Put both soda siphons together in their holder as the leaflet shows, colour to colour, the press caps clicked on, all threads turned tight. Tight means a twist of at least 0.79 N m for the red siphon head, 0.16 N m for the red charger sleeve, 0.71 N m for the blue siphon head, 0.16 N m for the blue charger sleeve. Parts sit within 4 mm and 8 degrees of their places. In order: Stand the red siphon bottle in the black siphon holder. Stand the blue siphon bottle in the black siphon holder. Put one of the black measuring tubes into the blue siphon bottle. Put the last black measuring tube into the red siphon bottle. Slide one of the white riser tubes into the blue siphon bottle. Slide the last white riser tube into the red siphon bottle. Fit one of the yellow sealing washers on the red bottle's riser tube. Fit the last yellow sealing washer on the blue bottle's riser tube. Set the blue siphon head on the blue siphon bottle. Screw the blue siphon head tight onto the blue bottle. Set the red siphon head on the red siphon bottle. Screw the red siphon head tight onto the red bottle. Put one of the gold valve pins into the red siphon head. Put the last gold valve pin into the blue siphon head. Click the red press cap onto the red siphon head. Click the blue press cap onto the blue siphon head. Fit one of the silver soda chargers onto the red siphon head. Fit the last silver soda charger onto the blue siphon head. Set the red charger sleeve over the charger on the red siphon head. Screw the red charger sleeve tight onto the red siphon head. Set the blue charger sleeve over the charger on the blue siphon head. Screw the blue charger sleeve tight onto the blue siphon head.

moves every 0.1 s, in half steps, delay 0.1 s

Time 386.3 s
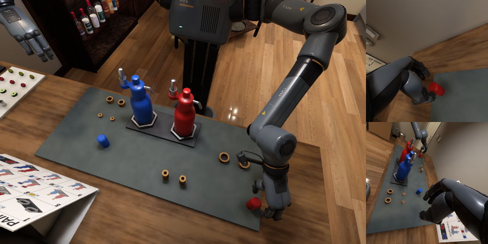C556 R388598384501600500568500427030t517524624i526570624m506570625r487540567e404552480 L568649279501600501474499597045t517484623i526423625m506422625r487460567e601563376

hold
R502500501 L500518500
L499534502
L499538502
L500530500
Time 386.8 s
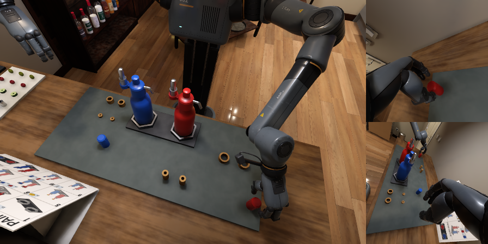C556 R388598384501600500568500427030t517524624i526570624m506570625r487540567e404552480 L568653279501600501474499597045t517484623i526423625m506422625r487460567e600565376

L500524500
L499518502
hold
L500502500
hold
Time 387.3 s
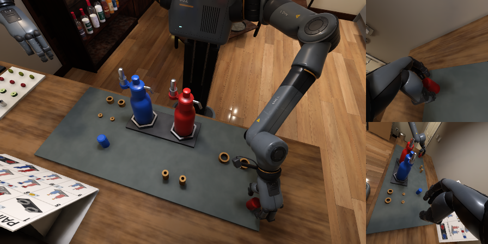C556 R388598384501600500568500427030t517524624i526570624m506570625r487540567e404552480 L568658279501600501474500597045t517484623i526423625m506422625r487460567e599569375

Lt500494501i500505500m500505500
hold
Lt500495500i500505500m500505500
Lt500495500i499505500m500506500
Lt500495500i499505500m500505500
Li499505500m500506500
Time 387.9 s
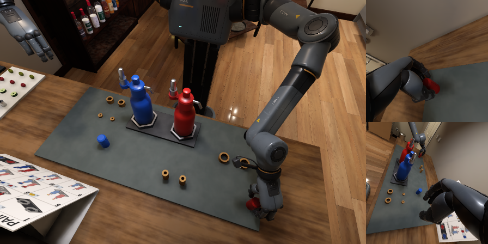C556 R388598384501600500568500427030t517524624i526570624m506570625r487540567e404552480 L568658279501600501474500597033t517478624i526428625m506428625r487460567e599569375

Lt499500500i499506500m500506500
Li499506500m500501500
Lt500495499i500502500m500502499
Lt501486497i500502499m500504498r500500498
Lt502482496i500504498m500507497r500500497
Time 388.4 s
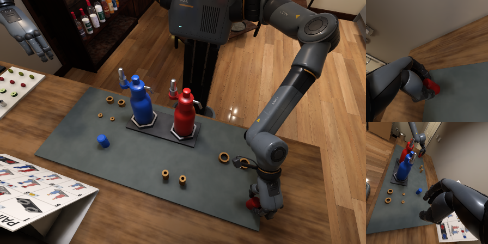C556 R388598384501600500568500427030t517524624i526570624m506570625r487540567e404552480 L568658279501600501474500597027t516478624i525435625m506433625r487460567e599569375

Lt502485496i500506498
Li499507498m500508497r500500497
Lt501486497r500500497
hold
Lr500500497
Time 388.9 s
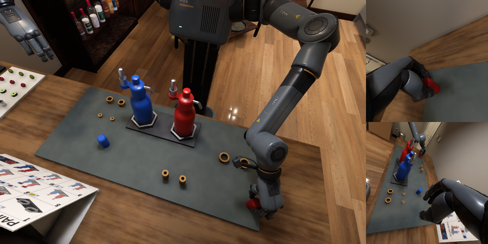C556 R388598384501600500568500427030t517524624i526570624m506570625r487540567e404552480 L568659279501600501474500597025t517474623i525434625m506433625r487460562e599569375

hold
L500492500
L500480500r500499498
L500472500e503482504
L501470503e503480504
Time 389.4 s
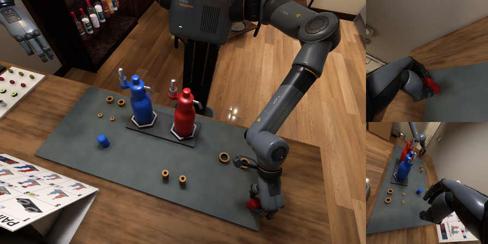C556 R388598384501600500568500427030t517524624i526570624m506570625r487540567e404552480 L568656279501600501474500597025t517474624i525434625m506433625r487459559e600567375

L502476501r500499498e503484504
L500488500
hold
L500500500
hold
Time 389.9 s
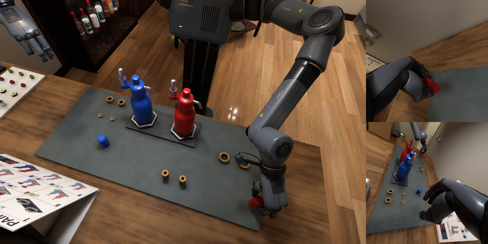C556 R388598384501600500568500427030t517524624i526570624m506570625r487540567e404552480 L568652279501600501474500597025t517474624i525434625m506433625r487458556e600565376

hold
hold
L489484512500498500500
L478466524500494500500
L469450536500492500500t502485496i499508498r500499500
L463440543500490500500
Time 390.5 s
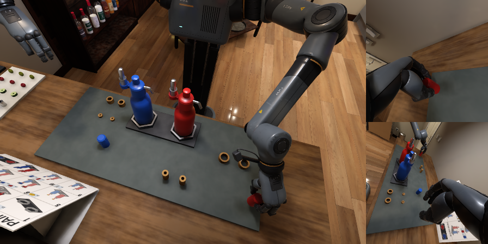C556 R388598384501600501568500427030t517524624i526570624m506570625r487540567e404552480 L565649282501600501472500596025t517474624i525434625m506433625r487458556e601562377

L456432551500490500500
L451426555502488501500t502483496m500509497e501450519
L448422558502486501500t502482495i499509497m500510497
L447420560503486499500t502481494i499510497
L446420562503486499500t502481495
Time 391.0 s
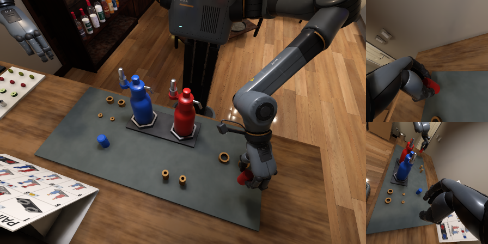C556 R388598384501600501568500427030t517524624i526570624m506570625r487540567e404552480 L553630295500600500462500593024t517474624i525434625m506433625r486457556e603551381

L447420560501486498500
L447420560500486500500e481458515
L447420560502486501500e476456514
L447420560503486499500e473460512
L447420560503486499500e468462512
